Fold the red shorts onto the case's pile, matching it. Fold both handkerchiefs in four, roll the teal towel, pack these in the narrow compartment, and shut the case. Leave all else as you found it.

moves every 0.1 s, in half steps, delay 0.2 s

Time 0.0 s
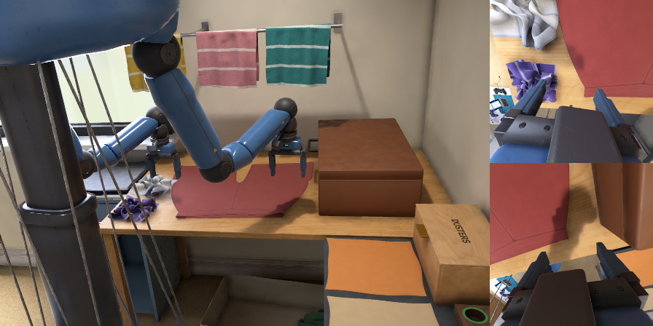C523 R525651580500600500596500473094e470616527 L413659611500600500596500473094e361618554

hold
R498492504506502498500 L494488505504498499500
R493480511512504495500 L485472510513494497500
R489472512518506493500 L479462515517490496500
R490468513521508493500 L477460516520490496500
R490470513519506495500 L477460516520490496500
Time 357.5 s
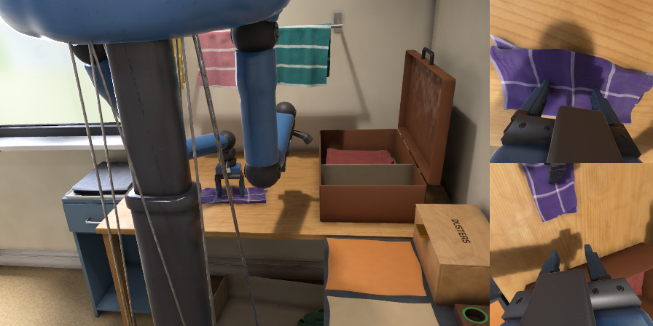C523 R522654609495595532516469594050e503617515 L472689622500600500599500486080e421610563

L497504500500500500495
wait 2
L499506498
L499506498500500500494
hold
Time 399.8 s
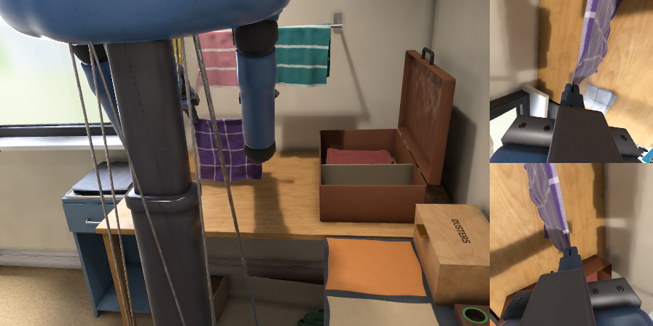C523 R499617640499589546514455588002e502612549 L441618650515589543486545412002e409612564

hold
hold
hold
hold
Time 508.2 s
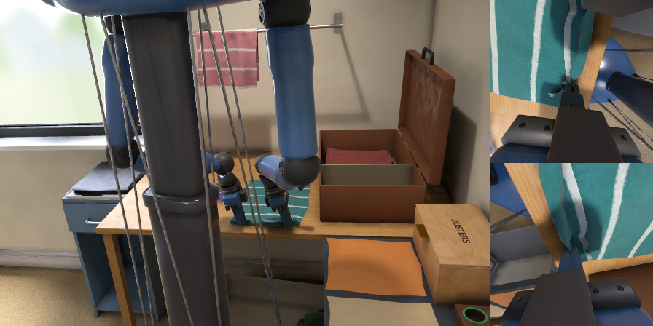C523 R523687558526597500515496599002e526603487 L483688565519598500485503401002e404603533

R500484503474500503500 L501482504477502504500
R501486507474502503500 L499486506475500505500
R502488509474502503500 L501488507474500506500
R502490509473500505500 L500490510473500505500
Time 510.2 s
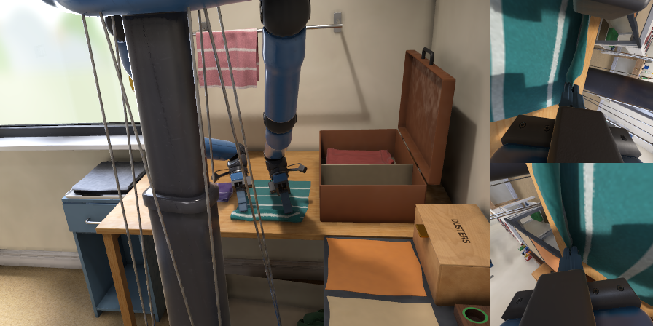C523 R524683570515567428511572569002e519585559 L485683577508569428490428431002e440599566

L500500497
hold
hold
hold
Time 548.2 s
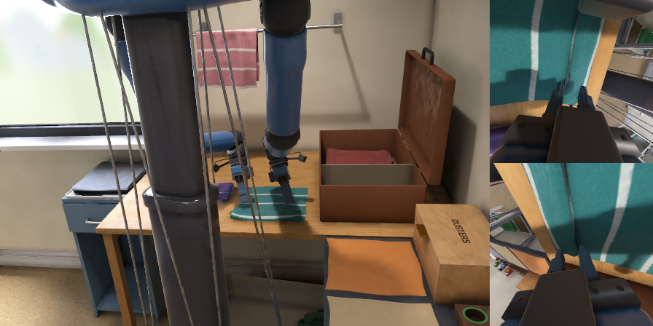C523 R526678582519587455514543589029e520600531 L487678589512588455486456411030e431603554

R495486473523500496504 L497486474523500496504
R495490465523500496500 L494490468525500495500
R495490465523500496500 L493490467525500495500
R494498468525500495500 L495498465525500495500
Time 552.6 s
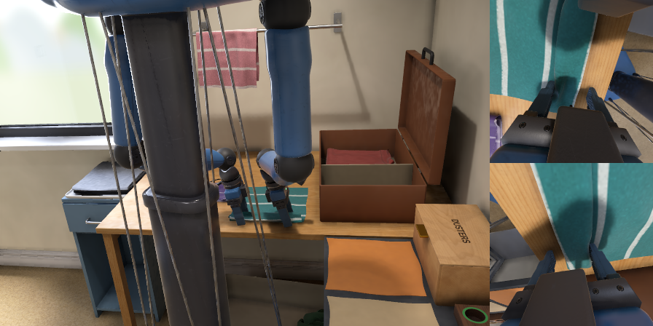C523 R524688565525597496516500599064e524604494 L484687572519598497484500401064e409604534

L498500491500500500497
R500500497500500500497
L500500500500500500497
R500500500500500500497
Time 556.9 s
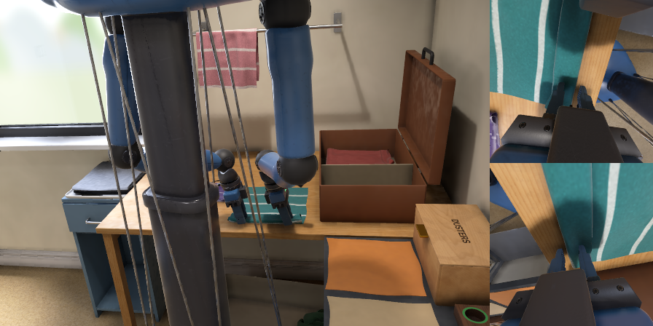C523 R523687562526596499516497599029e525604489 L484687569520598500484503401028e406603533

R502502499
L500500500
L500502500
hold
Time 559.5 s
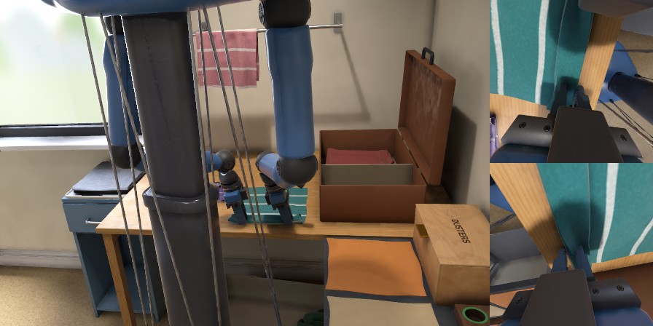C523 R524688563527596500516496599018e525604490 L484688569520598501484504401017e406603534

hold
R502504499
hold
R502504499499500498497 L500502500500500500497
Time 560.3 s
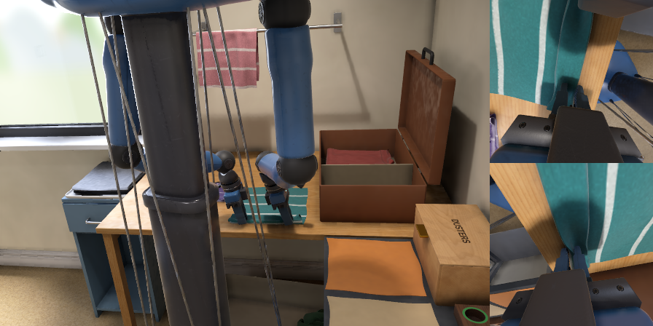C523 R524688563527596499516496599013e525604490 L484688569520598501484504401014e406603534

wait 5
L501504502
hold
hold
R500502500500500500497 L500502500500500500497
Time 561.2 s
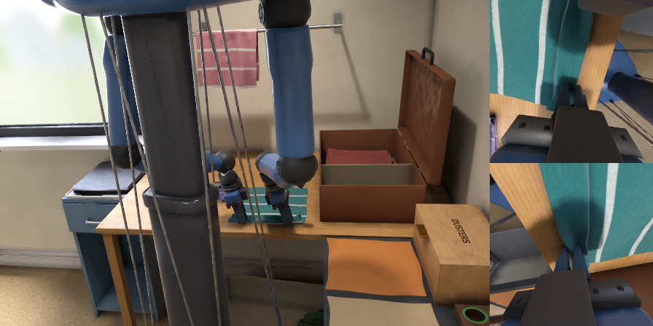C523 R524688562527596499516496599013e525604490 L484688569520598501484504401012e406603534

L500502500500500500507
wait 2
L501502502500500500497
hold
R502502499498500501497
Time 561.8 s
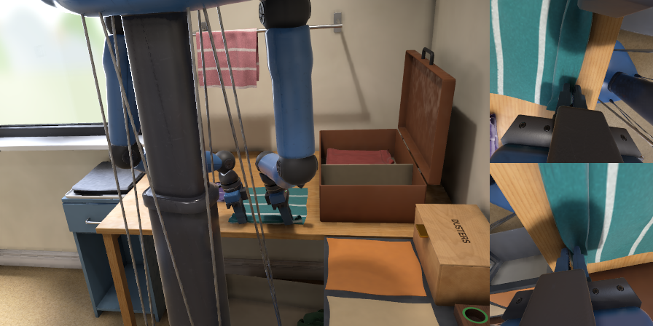C523 R524687562527596499516496599011e525604490 L484688569520598501484504401009e406603534

R502502499498500501507
R500504500500500500497
hold
hold
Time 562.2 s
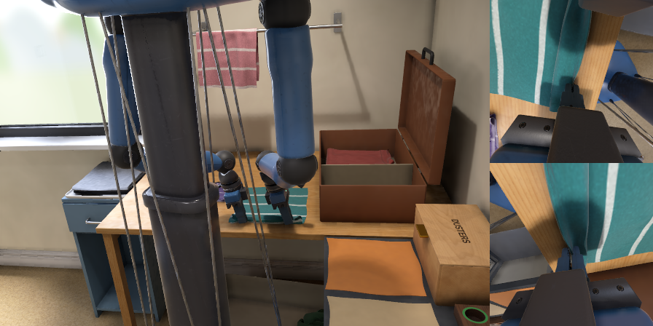C523 R524687562526597499516496599008e525604489 L484688569520598501484504401002e406603534

hold
R502506496
hold
L500500500
R500502490497500500507 L498496494
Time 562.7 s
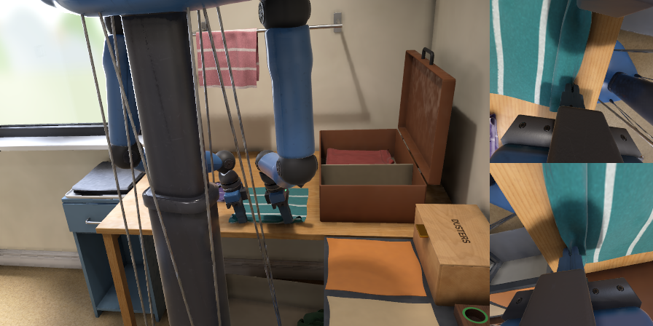C523 R523687563526596500516496599004e525604489 L484688569520598501484504401002e406603534

R499498480 L497490487
R498494476 L496486483
R496492477 L495486481
R496490480498498501500 L495486481497500500500
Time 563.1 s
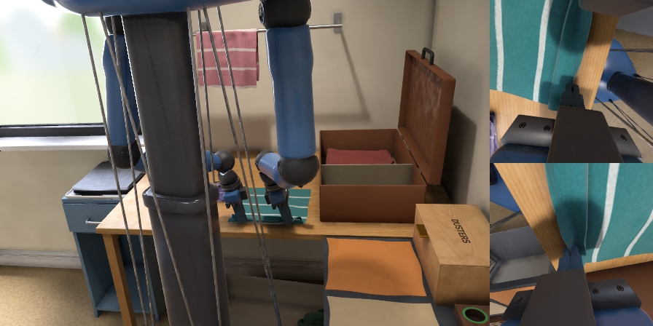C523 R523686560526596499516497599004e526603487 L484686567520598501484504401002e404603533

R497488484494498502500 L497486484494500502500
R497488490488500502500 L498488488490500503500
R499490493483500501500 L498490494484500503500
R502492499480500504500 L500490500478500502500
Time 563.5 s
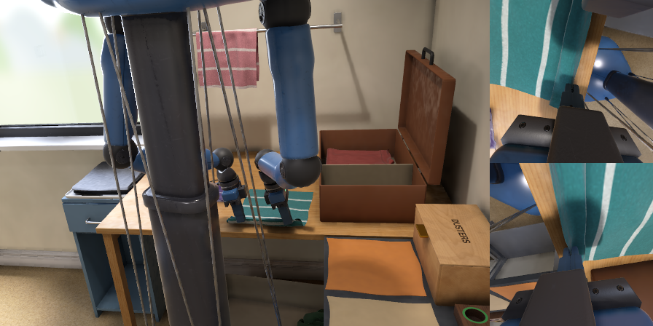C523 R522684556525597495515501599004e526603485 L483683563518598496484499401002e403603533

R501490502477500504500 L501490502477500504500
R500490503474500503500 L498490501475500505500
R500490500474500503500 L498488501475500505500
R501490502475500505500 L498490501475502505500
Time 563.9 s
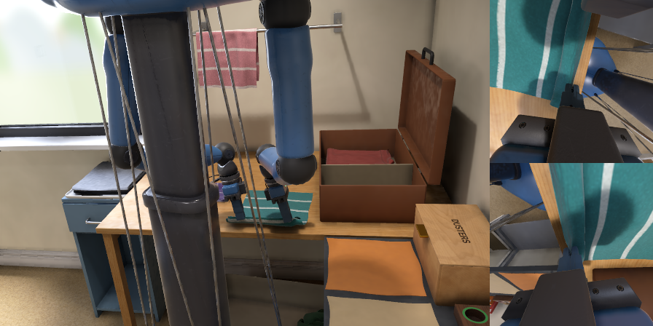C523 R522682556523595478515518597004e524604493 L483681563516597480485482403002e408604533

R503490503475500505500 L500492503475502505500
R501494504474500503500 L502494506474500506500
R501498507474500503500 L501498507474500506500
R502498512474500503500 L500500510475500505500
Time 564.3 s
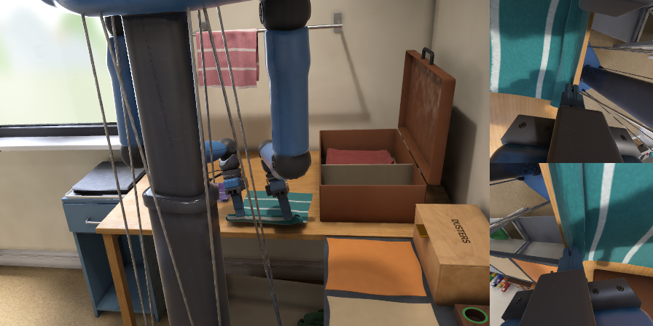C523 R523680556520590461514537592004e522605504 L483679564513591461485463408002e416605537

R503498513474500503500 L502500512475500505500
R503500513474500503500 L503498513474500506500
R502500512475500505500 L500498513474500506500
R502498512475500505500 L500500513475500505500
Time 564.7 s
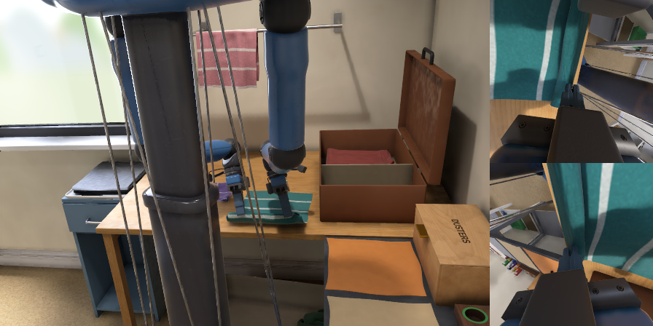C523 R523680559517581443513555582004e520604518 L483679566510582444487445417002e425605545

R503498513475500505500 L502500512477500504500
R502498509484500503500 L502498509484500503500
L501498504493500501500
hold
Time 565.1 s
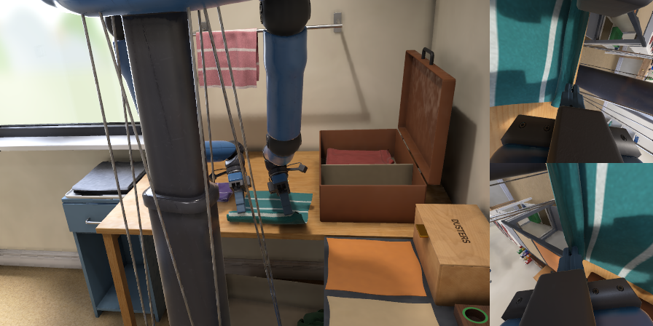C523 R523679562515571431511568572004e520600532 L484679569508572431488432428002e432603554

hold
hold
hold
R500496503 L500496503503500500500
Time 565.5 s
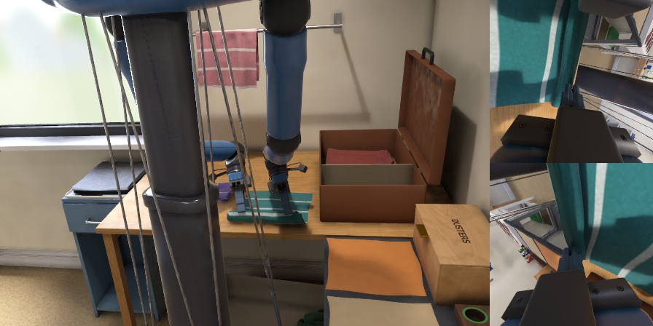C523 R523679561515571431511568572004e520600532 L484679569508572431488432428002e432603554

R499492506503500497500 L500494503506500501500
R499490506506500498500 L500492503507500499500
R500490503507500499500 L498492501506500498500
R501490504 L498492501504500499500
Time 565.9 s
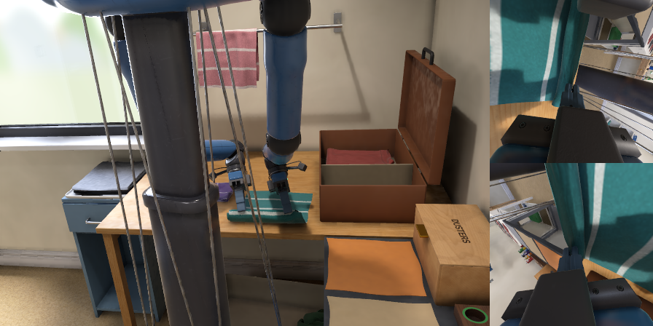C523 R523678562516572432512567574004e520601530 L484678570508574433488434426002e431604553

R501492504504500499500 L501492504504500499500
R499492506506500498500 L501492504504500499500
R501492504 L500494503506500501500
R500494503503500500500 L501496502
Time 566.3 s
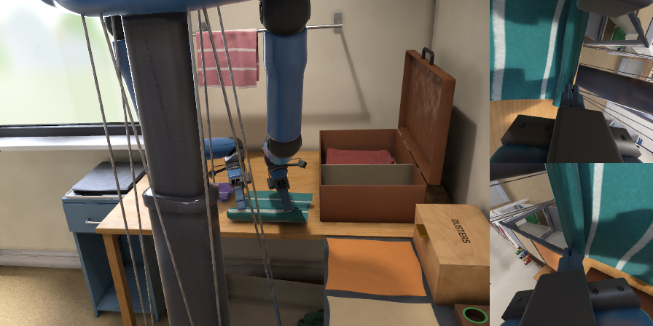C523 R523676563516575436512563577004e520601528 L484676570509576436488437423002e429604551

L500498500
R500500500
hold
hold
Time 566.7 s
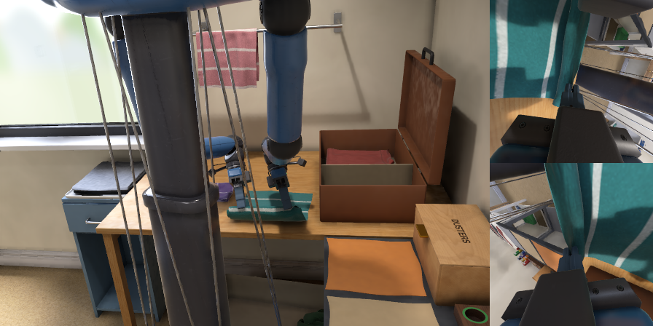C523 R523676564516576437512562577004e520602527 L484676570509577437488438422002e429604550

hold
R499506498497500500500 L500506500497500500500
R500510497494500499500 L500510497494500499500
R500512497493500501500 L500512497493500501500
R500514497493500501500 L502514499493500501500
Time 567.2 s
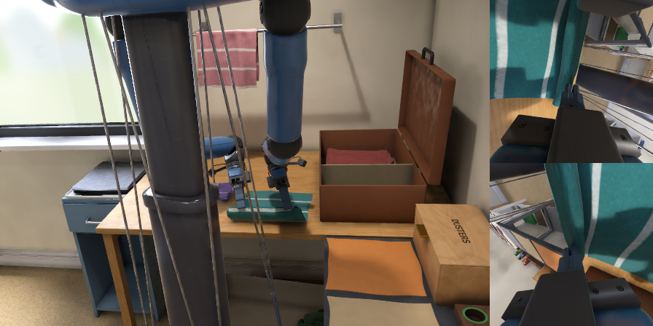C523 R523677564516575436512563576004e520601529 L484676570509576436488437423002e430604551

R500514500493500501500 L501512502493500501500
R500512503494500502500 L500510503493500501500
R501508504494500502500 L501510504494500499500
R502506509496500501500 L501508507496500501500
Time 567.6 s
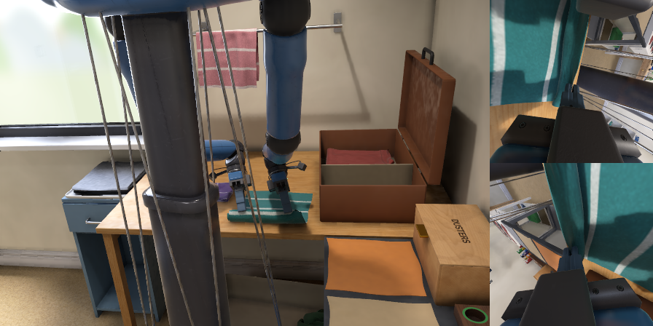C523 R523680563516571431512568573004e519599534 L484679570509573432488433427002e432603555

R502504512496500501500 L500504510496500501500
R502504512 L503502513496500501500
R502504514497500500500 L503504513496500501500
R502502514497500500500 L502504514
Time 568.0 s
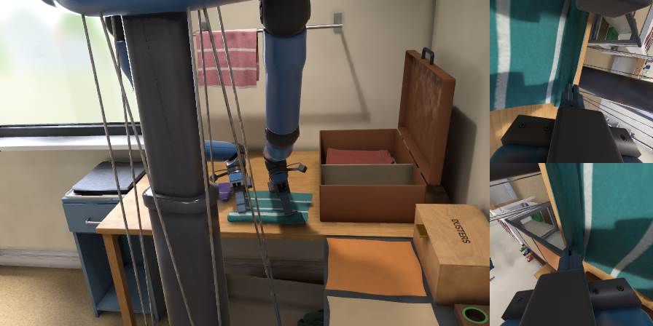C523 R524681565515569429511570570004e519596541 L484681572509570429488430430002e435602559

R503502513 L500504513
R502502512 L503504513
R502504512502500499500 L502504512503500500500
R502504512503500500500 L502504512
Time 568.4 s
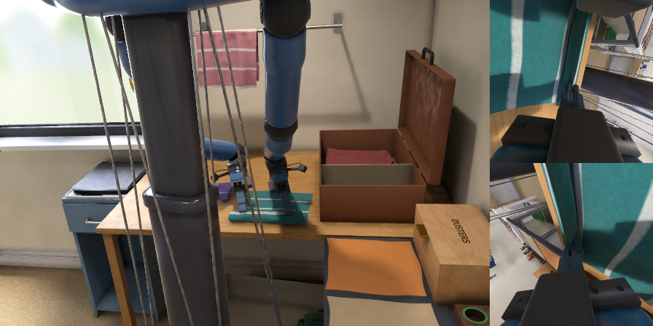C523 R524682568515568428511571569004e519593548 L485682575508569428489429431002e438601563

R503504513504500499500 L503504513504500499500
R503506513504500499500 L503504513504500499500
R502506514507498499500 L502506512504500499500
R502506512507500499500 L502508512507500499500
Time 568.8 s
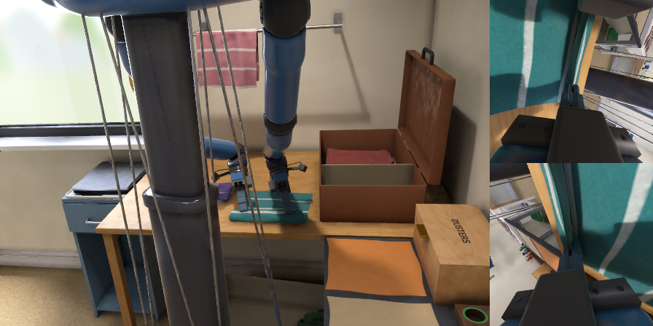C523 R525683571515569429512570571004e519590552 L485683578509571430488431429002e439600565

R502510509509500498500 L502508512510500500500
R502510512509500498500 L502506512509500498500
L501504507
hold
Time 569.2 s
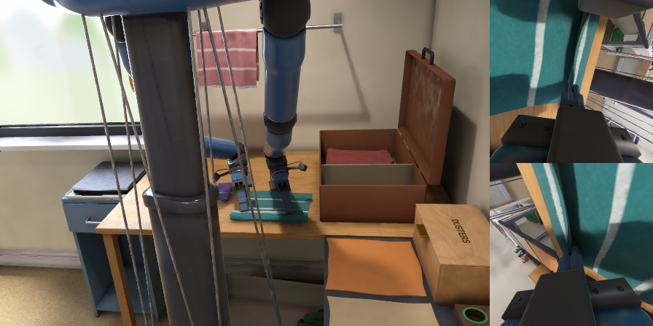C523 R525685574516573434512565575004e519591551 L486684581509574434488435425002e439600565

hold
hold
R500494503503500500500
R501488504506500501500
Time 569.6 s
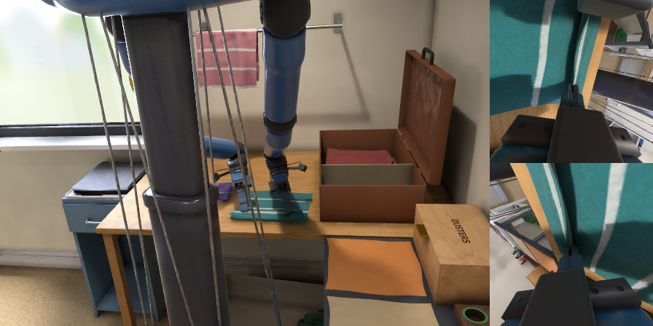C523 R525685574516574434512565575004e519591551 L486685581510575435488436424002e439600565

R501484502506500501500
R501484502504500499500
R500486503504500499500
R500486503
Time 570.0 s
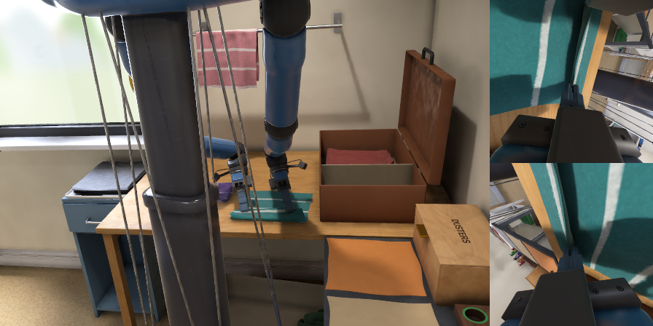C523 R525682575516576437512562578004e519595544 L486685581510575435488436424002e439600565

R501484504503500500500
R501486504504500499500
R500492500
hold
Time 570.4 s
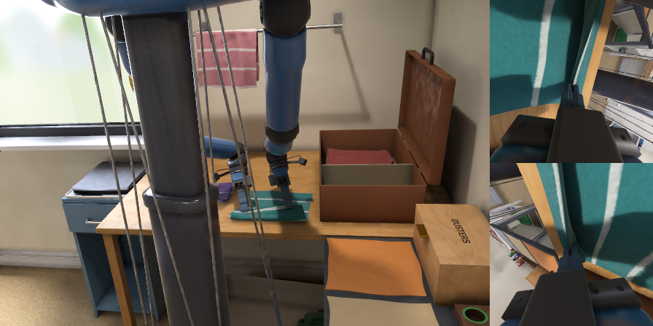C523 R525679576516578439512559580004e520597540 L486685581510575435488436424002e439600565

hold
hold
R502502506503500500511
R503502510504500499519
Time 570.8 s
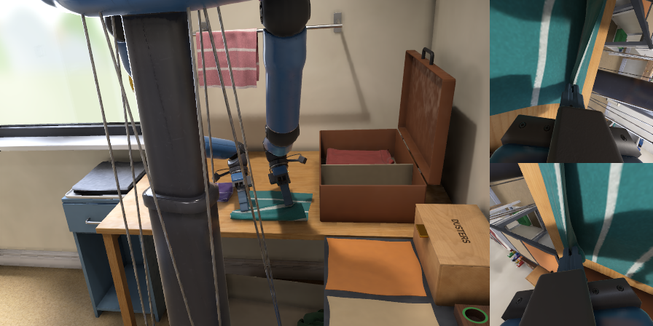C523 R525679576517578440513559580004e520597540 L486685581510575435488436424002e439600565

R502500509504500499500
R502500506504500499518
R501500504504500499500
R501500507504500499500
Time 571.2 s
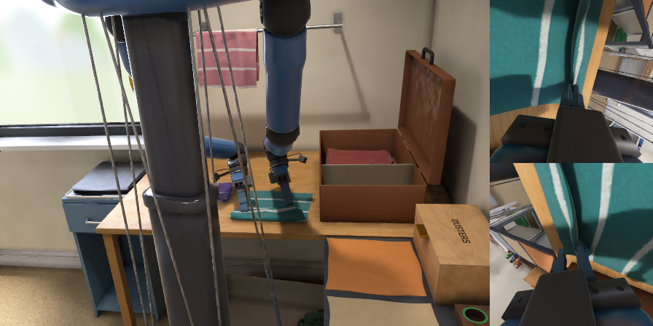C523 R526679578517580442513556582030e520597540 L486685581510575435488436424002e439600565

R502500514507500499500
R505498522512500498500
R505496525512500498500
R504496523509500498500
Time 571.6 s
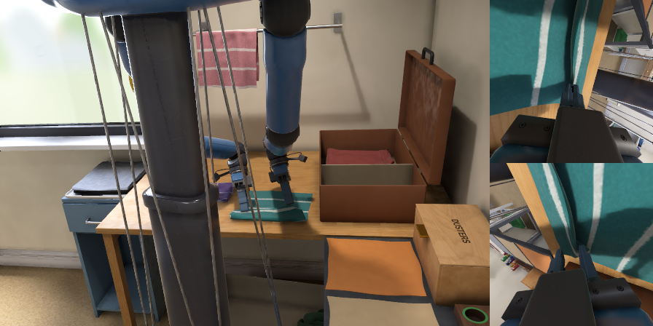C523 R526679581518583447513551585030e520597539 L486685581509575435488436424002e439600565

R502498514506500498500
hold
hold
hold
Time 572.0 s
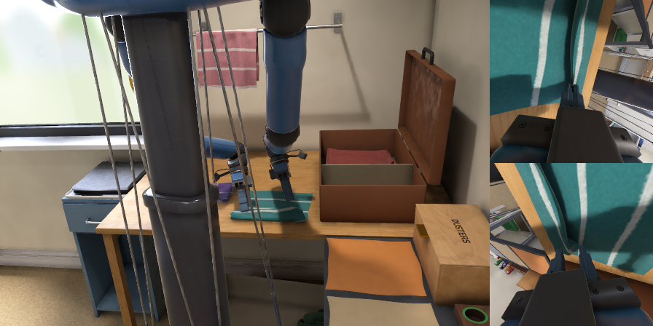C523 R527678584519585451514547587030e520597540 L486685581509575435488436424002e439600565

hold
hold
R502500499
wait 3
R504504507501500502497
R510508515
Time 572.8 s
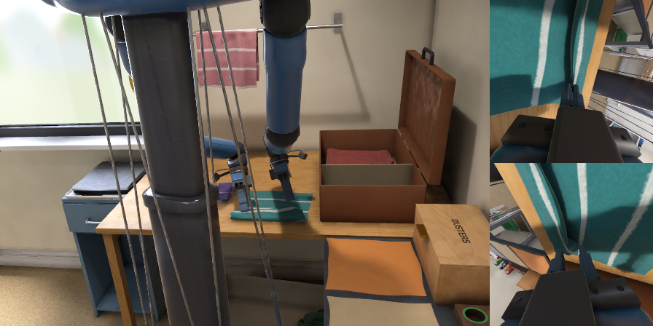C523 R527678584519585451514547587030e520597539 L486685581509575435488436424002e439600565

R511508519
R511508519502500499497
R511510519
R510510518503500500497
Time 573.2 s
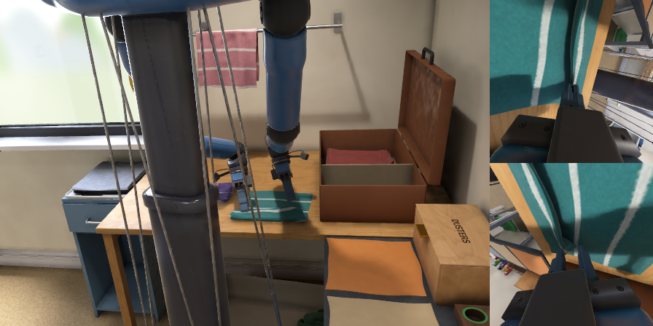C523 R529680587518586451514547587025e520595545 L486685581509575435488436424002e439600565

R506510511
R503514500504500499497
R503514497504500499500
R502514496504500499497
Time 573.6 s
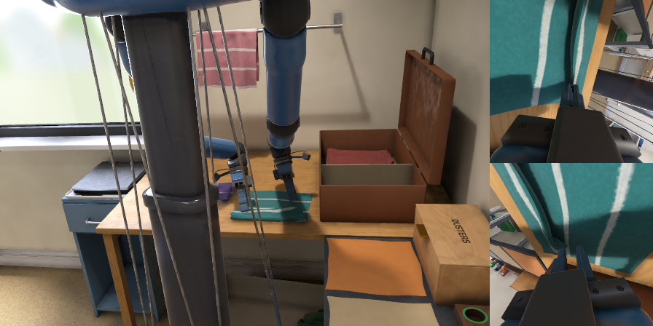C523 R531683590518586453514545588019e521593548 L486685581509575435488436424002e439600565

R500514497
R499514496503500500497
R500508490500500500500
R499502483496500501497
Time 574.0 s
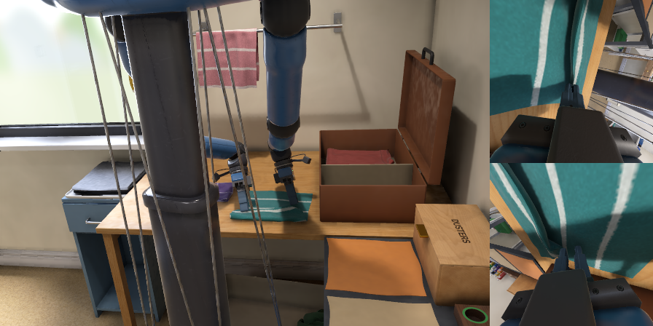C523 R531686589519588455514543589013e521593548 L486685581509575435488436424002e439600565

R498502476493500501500
R496502477493500501497
R498502478494500502500
R499500480494500502500
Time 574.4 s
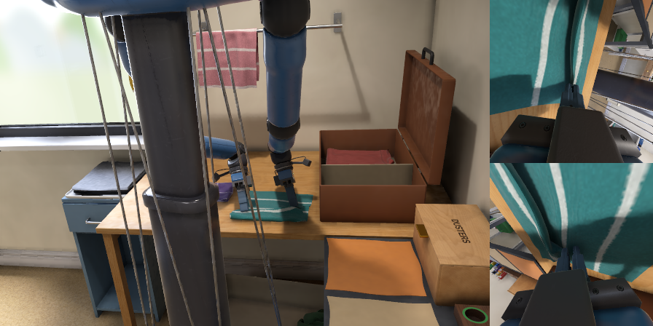C523 R530687586518586452514546588003e521594546 L486685581510575435488436424002e439600565

R498500478493500501497
R498500478493500501500
R496500480493500501506
R496498480493500501500
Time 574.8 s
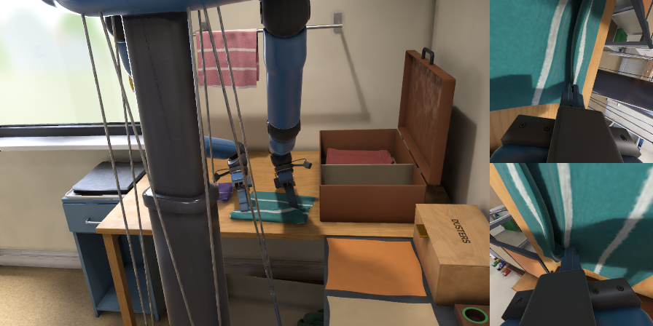C523 R530687581517584448514550586000e521595544 L486685581509575435488436424002e439600565

R499498483
R500500487496500501500
R500500487493500501500
R498500486493500501500
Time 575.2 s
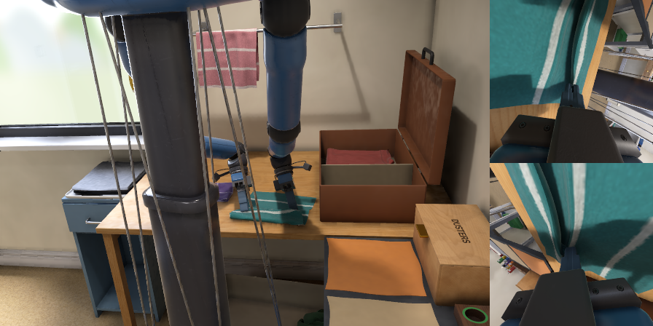C523 R530687578517582445513553584002e521596543 L486685581509575435488436424002e439600565

R498500486494500502500
R500502487494500502500
R501502492
hold
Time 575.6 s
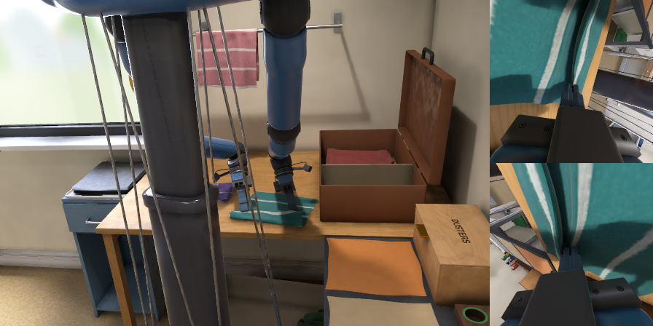C523 R529687575516579441512558581002e521595544 L486685581509575435488436424002e439600565

hold
hold
R501492502506500498505
R503482503510500497500
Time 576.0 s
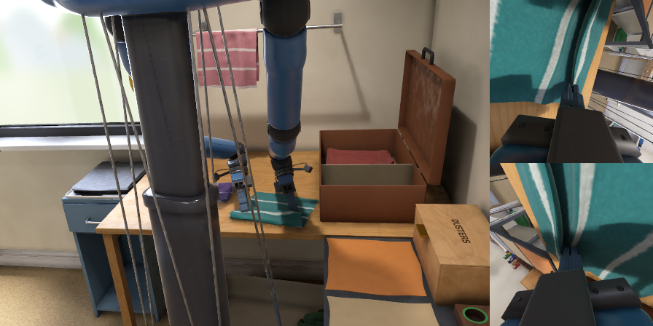C523 R529687574516578440512559580002e521595544 L486685581510575435488436424002e439600565

R501478504513500497500
R500478503515500496513
R496476495519500495500
R494476489526500494510
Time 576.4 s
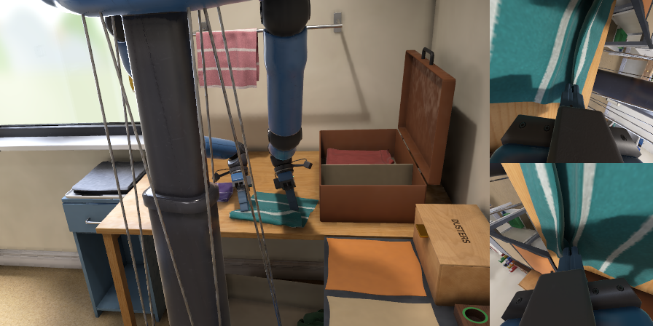C523 R530682575518583448514550585015e521600533 L486685581509575435488436424002e439600565

R493474488529500494500
R491474486530500496510
R491474486530500496500
R493476485529500494503
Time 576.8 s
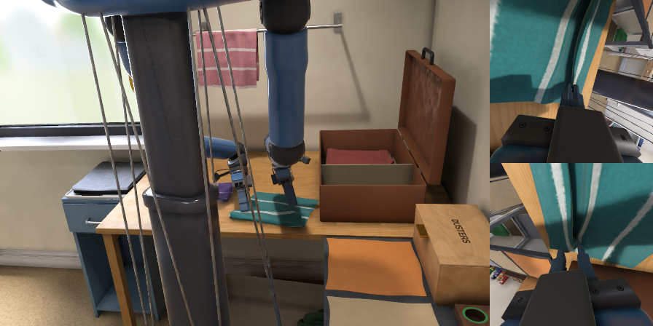C523 R528677573521592467515530594035e521604515 L486685581510575434488436425002e439600565

R490484482523500496500
R489494478516500497503
R488500476516500497500
R488502476516500497504
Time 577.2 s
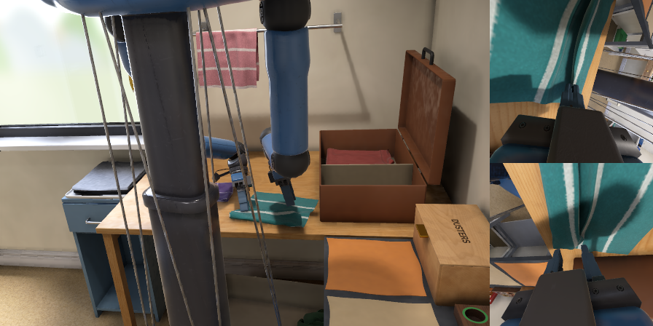C523 R526673569524596484516513598041e522605500 L486685581509575435488436424002e439600565

R488500473514500498500
R490500475513500497500
R493500485
R497500497503500500500
